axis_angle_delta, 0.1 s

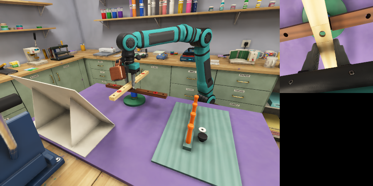R 740 -330 132, 0 0 -100, -13 99 0, 29. Camera 1284 119 440, -72 -51 -47, -56 83 -5

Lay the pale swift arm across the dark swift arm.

position: 0.0 0.3 0.0; rotation: -0.13 0.98 0.12 0.1; gripper: 1.9
